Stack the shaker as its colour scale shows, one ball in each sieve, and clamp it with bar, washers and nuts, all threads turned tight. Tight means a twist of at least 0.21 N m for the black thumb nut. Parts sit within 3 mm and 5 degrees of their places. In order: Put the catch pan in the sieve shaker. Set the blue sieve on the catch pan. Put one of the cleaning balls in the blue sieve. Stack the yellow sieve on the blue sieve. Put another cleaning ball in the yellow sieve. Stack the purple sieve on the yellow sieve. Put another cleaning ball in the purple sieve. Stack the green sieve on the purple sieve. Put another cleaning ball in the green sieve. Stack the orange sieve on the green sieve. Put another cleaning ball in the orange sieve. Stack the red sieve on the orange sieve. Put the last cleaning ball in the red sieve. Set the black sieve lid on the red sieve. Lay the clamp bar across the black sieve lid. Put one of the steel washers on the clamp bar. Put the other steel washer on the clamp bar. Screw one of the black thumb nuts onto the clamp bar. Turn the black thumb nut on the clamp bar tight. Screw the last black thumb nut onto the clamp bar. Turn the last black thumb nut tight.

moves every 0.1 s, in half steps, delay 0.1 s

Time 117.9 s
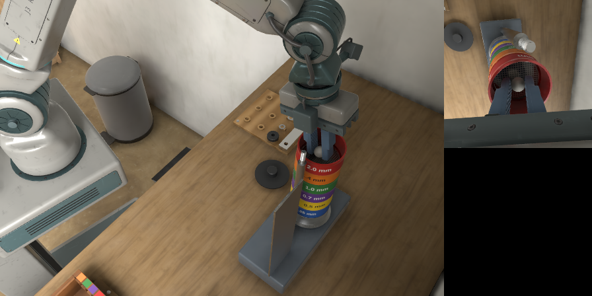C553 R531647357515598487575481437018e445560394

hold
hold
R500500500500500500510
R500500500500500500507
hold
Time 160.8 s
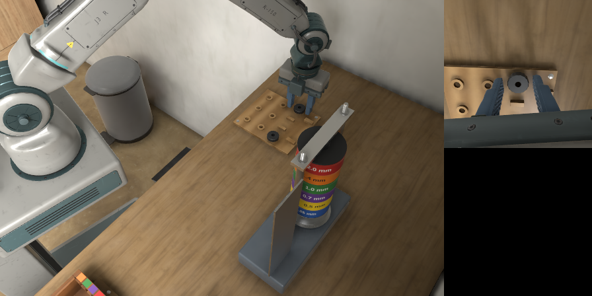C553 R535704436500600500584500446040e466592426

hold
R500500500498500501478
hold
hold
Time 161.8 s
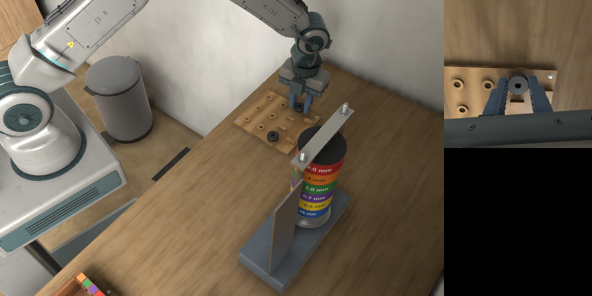C553 R536700436500600500585500447029e465590425

R500410470500464500500
R501404449498452501500
R502410433498444501500
R503414425500442500500
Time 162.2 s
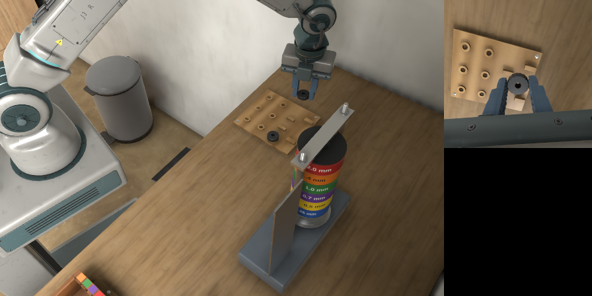C553 R536681426500600500597500477029e460578416

R503414425500442500500e477458447
R503414425500442500500
R502414428500440500500
R503414425498442501500
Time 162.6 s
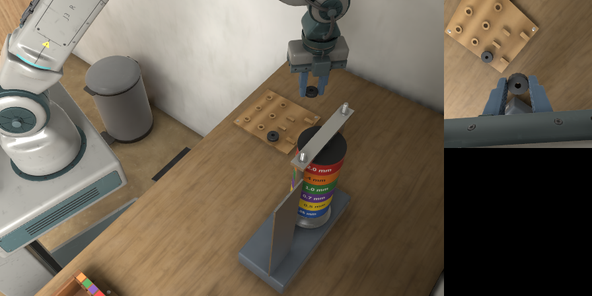C553 R536663410501600500598499519029e455570404

R503414425498442501500
R503416425500442500500
R503416425500440500500
R501416423500442500500
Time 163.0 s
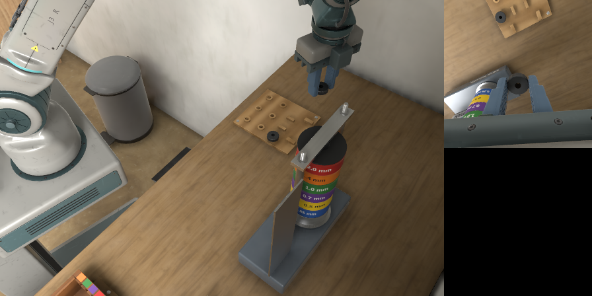C553 R537645395501600500581500558029e451565394

R501416426498442501500
R501414426500442503500
R502418428501442502500
R503432435500450500500
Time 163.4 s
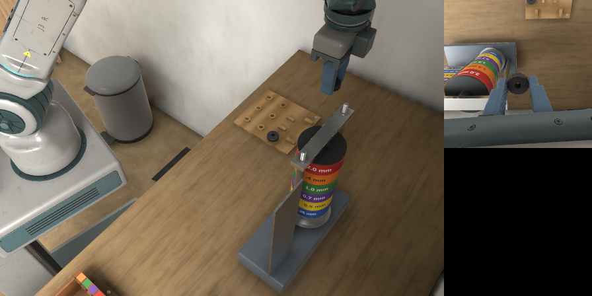C553 R538627379500600500550500587029e450564385

R502450448500460500500
R502482466500476500500
R500510480500488500500
R500518493
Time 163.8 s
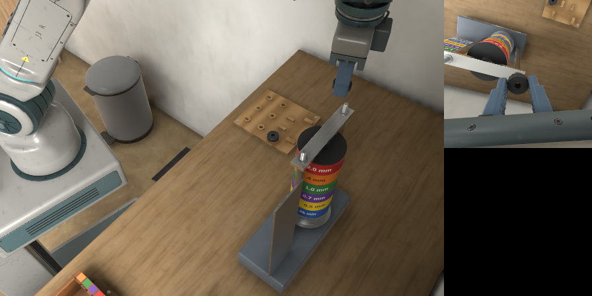C553 R538622371500600500532500595029e450564381

R499512498
R500506500
hold
hold
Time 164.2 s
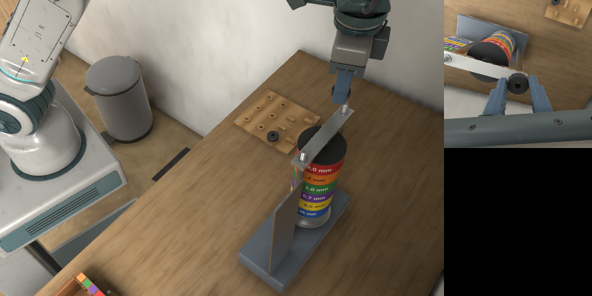C553 R538624370500600500531500595029e450564381

hold
R509506498
R516512495
R516516495
R510514497
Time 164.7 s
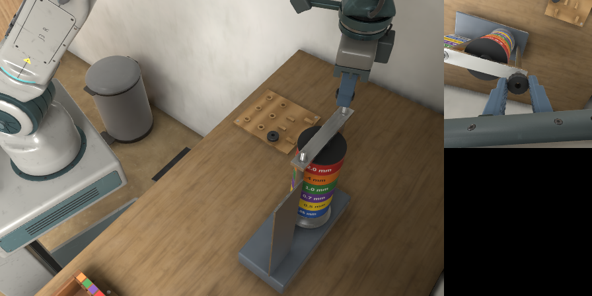C553 R541626370500600500531500595029e453567380

R504514499
R500514500
R500510500
hold
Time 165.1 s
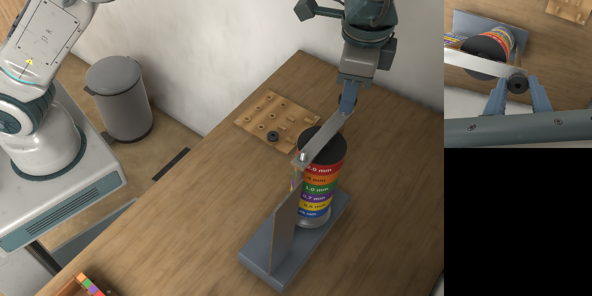C553 R541628370500600500531500595029e453567380

hold
hold
R500506500
R500514500
R500516500
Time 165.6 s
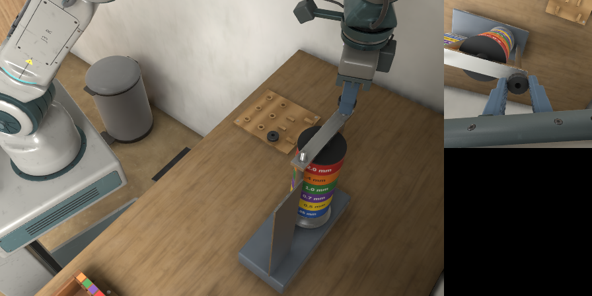C553 R541630370500600500531500595029e454567380

R500512500500506500500
R500506500500544500500
R500504500500584500500
R500504500500604500500
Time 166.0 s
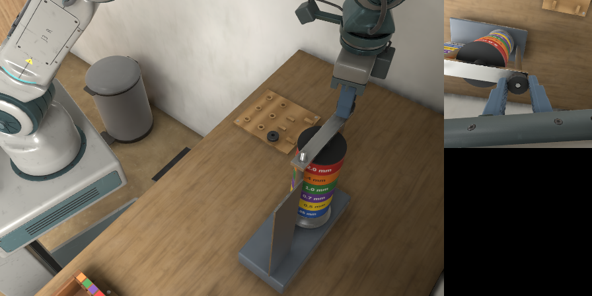C553 R541631370500600500558500582029e454567381

R501504502500608500500
R501504502500610500500e505502526
R501504502500610500500
R501504502499610498500
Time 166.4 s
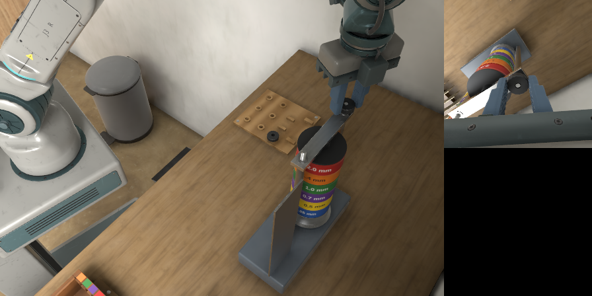C553 R541631370500600500599500517029e455568386

R501504502499610498500
R501504502500610500500
R501504502500610500500
R501504502499610498500
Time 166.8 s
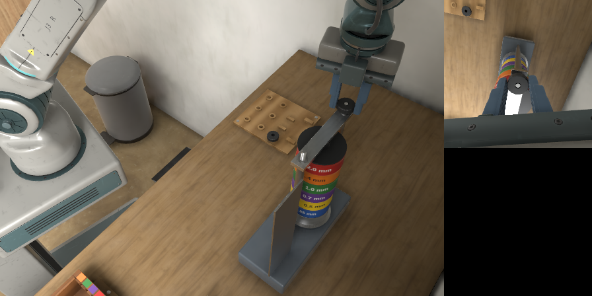C553 R541631369500600500582500442029e456568390

R501504502499610498500
R501504502499610498500
R501504502500610500500
R501504502500610500500e508510527
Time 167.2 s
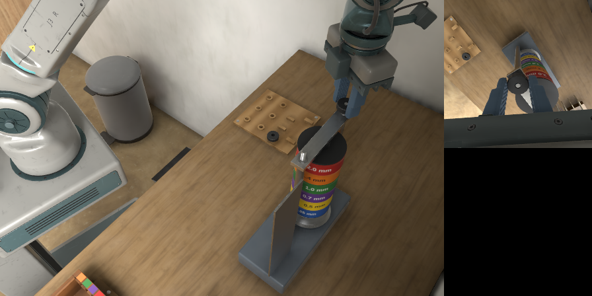C553 R541631370500600500517500401029e457569393

R501504502499610498500
R501504502499610498500
R501506502500610500500
R501506502500610500500
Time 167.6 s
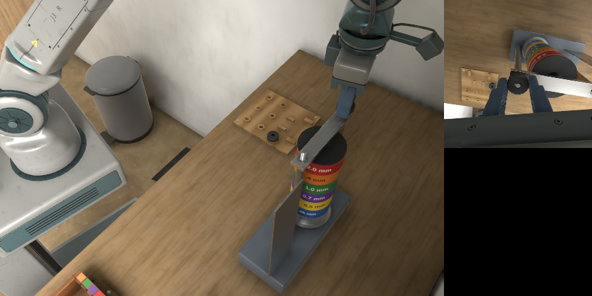C553 R541631370500600500442500419029e458571398

R501506502500610500500
R501506502500610500500
R501506502500610500500
R501506502500610500500e511518524
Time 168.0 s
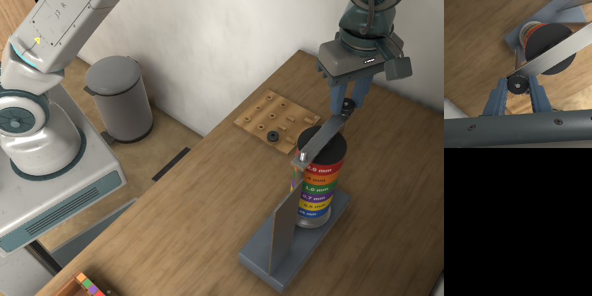C553 R541631370500600500401500484029e459573402

R501506502500610500500
R501506502500610500500
R501506502500610500500
R501506502500610500500
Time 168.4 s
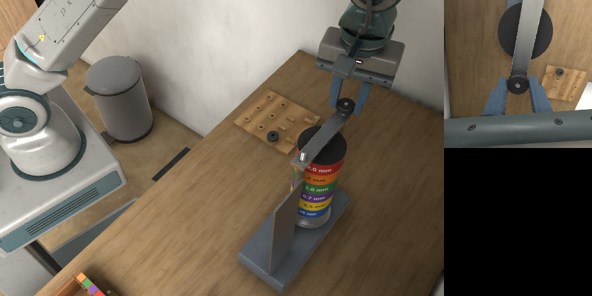C553 R541631369500600500419500559029e462576406

R500506503500610500500
R500506503498610501500
R500506503498610501500e514522525
R500506503498610501500
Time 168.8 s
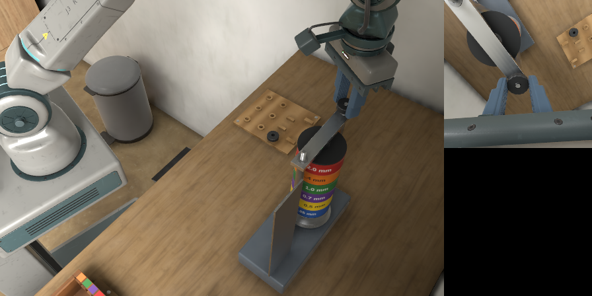C553 R541631369500600500485500599029e464580409

R500506503498602501500
R500506503498566501500
hold
hold
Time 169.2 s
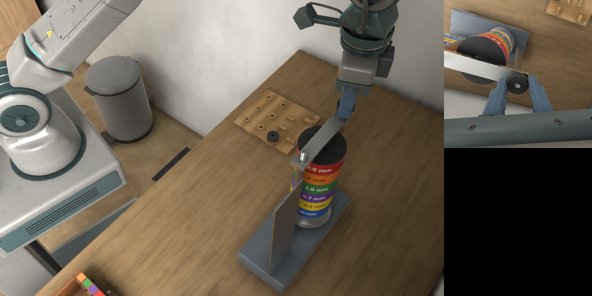C553 R541631369500600500533500595029e465582412

R500506503500500500500
hold
hold
R500506503500500500517
hold
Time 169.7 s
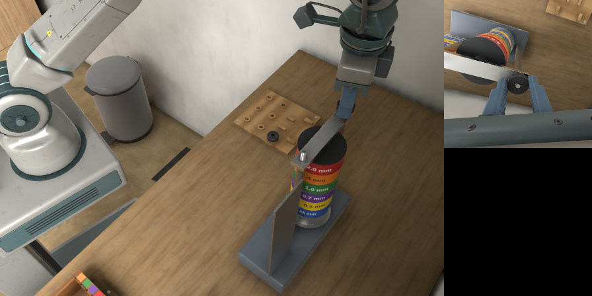C553 R541631369500600500533500595029e465582412

hold
hold
R500500500500494500500
R500500500500458500500
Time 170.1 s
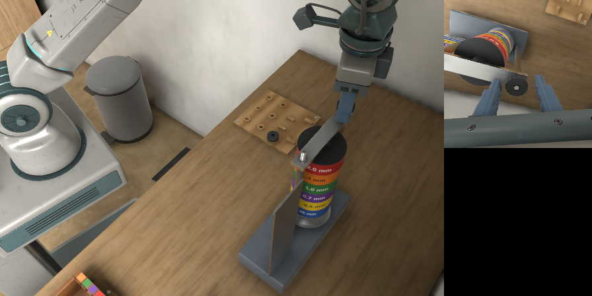C553 R541632370500600500532500595046e465582412

R500500500500418500500
R499498498500398500500e492486486
R499498498500394500500
R500500500501394502500
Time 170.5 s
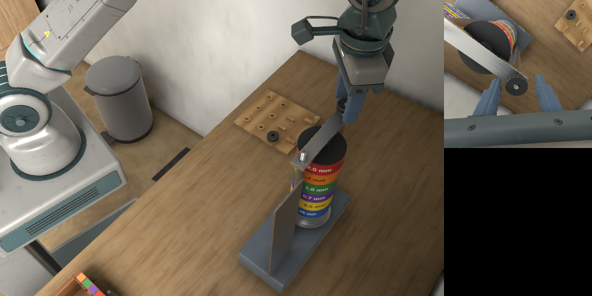C553 R541632370500600500475500597046e463579409

R500498500501394502500
R502500499500394500500
R500500500500394500500
R498500501500394500500e492488486
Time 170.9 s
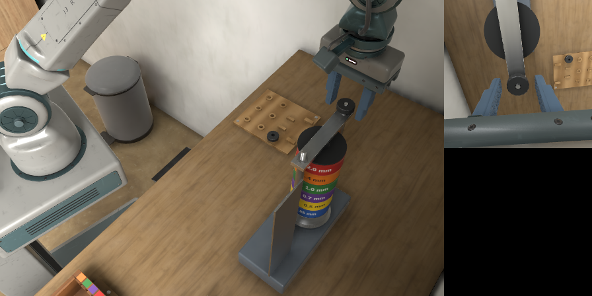C553 R541632370500600500415500552046e461576405

R500498500500394500500
R500500500500394500500
R500498500501394502500
R500498500501394502500
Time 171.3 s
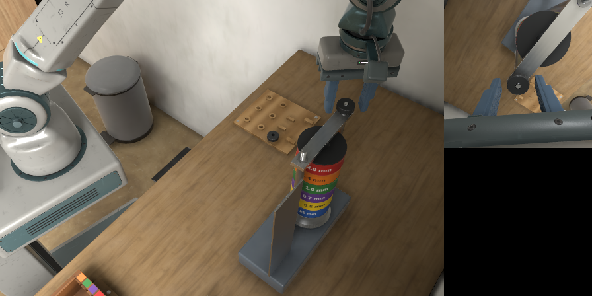C553 R541632370500600500402500478046e459573402

R500500500500394500500
R500500500500392500500
R499500498500394500500e496492485
R502500499501394502500
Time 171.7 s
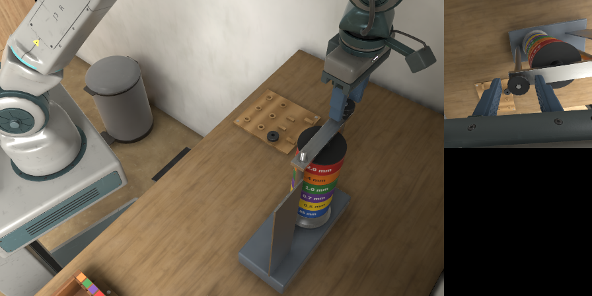C553 R541632370500600500446500416046e458571398

R500500500501394502500
R500498500500394500500
R500500500500394500500
R498500501500394500500
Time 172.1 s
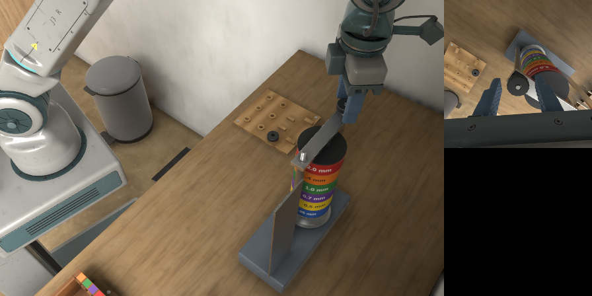C553 R541632370500600500520500402046e457569393

R500500500500394500500
R500498500500394500500
R500500500500394500500
R500500500501394502500
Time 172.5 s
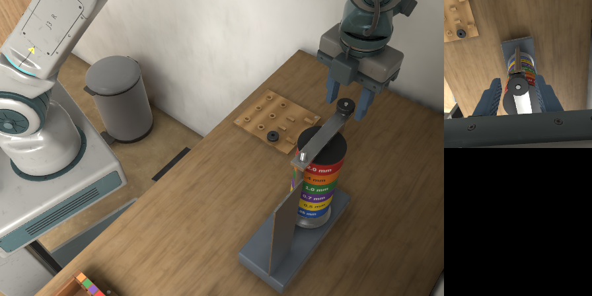C553 R541632370500600500583500444046e455568389

R500500500501400502500
R500500500500436500500
hold
hold
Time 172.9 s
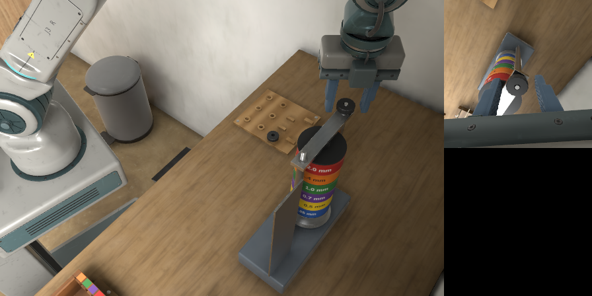C553 R541632370500600500600500498046e455568386

R500500500500500500472
hold
hold
hold
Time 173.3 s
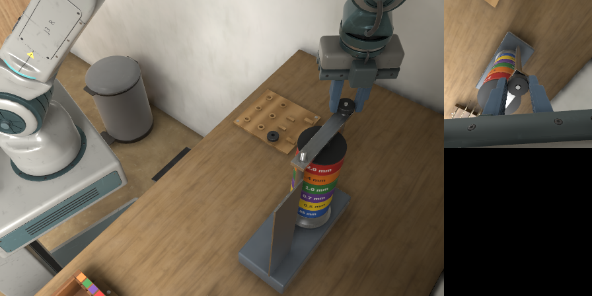C553 R541632370500600500600500498029e455568386

R502500499500508500500
R500500500500542500500e504502515
R500500500500582500500
R500500500500602500500
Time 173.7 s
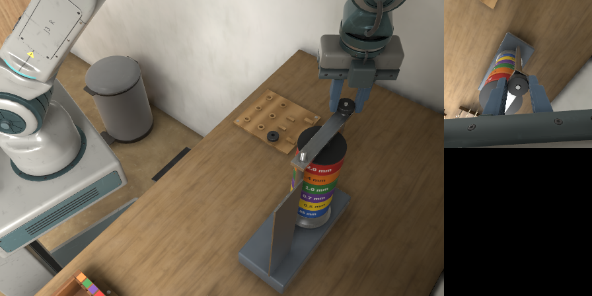C553 R541632370500600500598500478029e455568389

R500500500499606498500
R500500500499606498500
R500500500500608500500
R500500500500608500500
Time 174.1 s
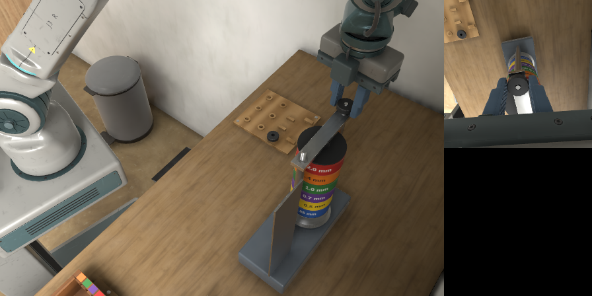C553 R541632370500600500555500416029e456569392

R500500500499606498500
R500500500499606498500
R498500501500606500500
R498500501498606501500e510512525
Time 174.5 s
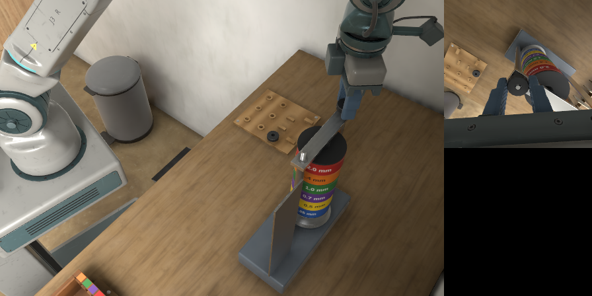C553 R541632369500600500480500402029e457570396

R498500501498606501500
R500500503498606501500
R500500503500606500500
R500500503500606500500
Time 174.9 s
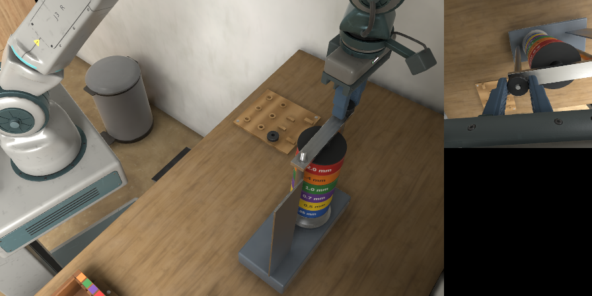C553 R541632369500600500418500443029e459572400

R500500503498606501500
R500502503498606501500
R500502503500606500500e511516524
R500502503500606500500
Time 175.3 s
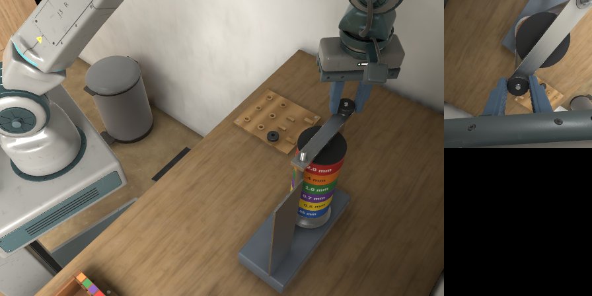C553 R541632369500600500401500517029e461575405

R500502503498606501500
R500502503500606500500
R501502502500608500500
R501502502500608500500
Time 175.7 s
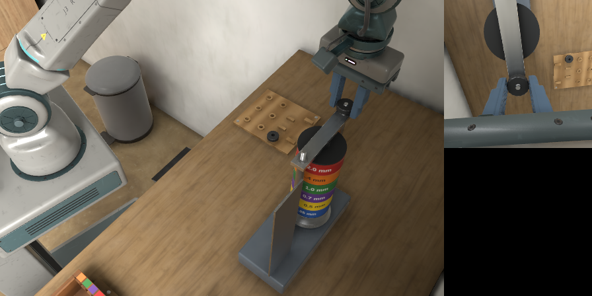C553 R541632369500600500441500581029e463578408

R501502502499606498500
R501502502498606501500e510522520
R501502502498600501500
R501502502497564500500
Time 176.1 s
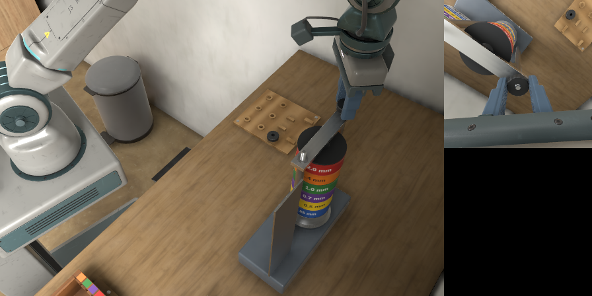C553 R541632369500600500514500599029e465582411

R501502502499524498500
hold
hold
R501502502500498500517
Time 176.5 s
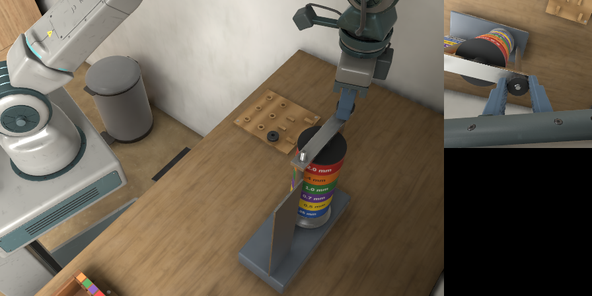C553 R541632369500600500533500594029e465582412

hold
hold
hold
R499500498500478500500
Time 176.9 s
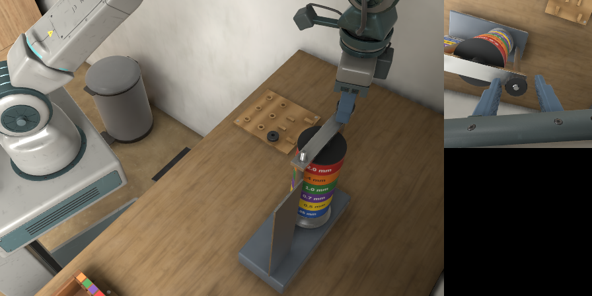C553 R541632370500600500533500595046e465582412

R500500500500436500500
R500498500500406500500
R499498498500394500500
R500500500500394500500e492486486
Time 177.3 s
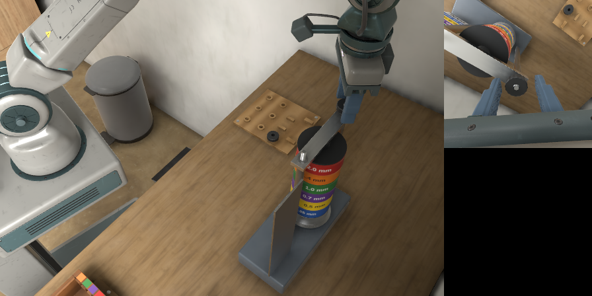C553 R541632370500600500485500599046e463579410

R500500500500394500500
R500500500500394500500
R499498498501394502500
R500498500501394502500
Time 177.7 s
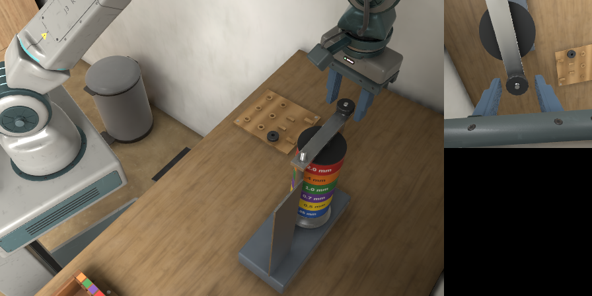C553 R541632370500600500420500560046e461576406

R503500500500394500500e493488485
R500500500500392500500
R498500501501394502500
R499498498501394502500
